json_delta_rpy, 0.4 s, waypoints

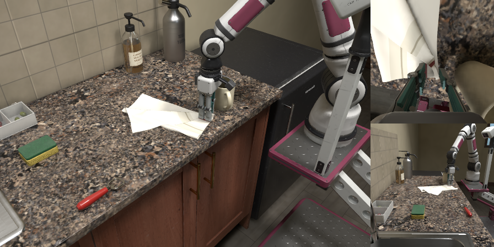R 614 287 25, 1 0 -100, 26 -97 0, 32. Camera 15 989 669, 57 -56 -60, -71 -71 -1

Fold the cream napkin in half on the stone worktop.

{"arm": {"position": {"x": 1.4, "y": 3.9, "z": 19.0}}}
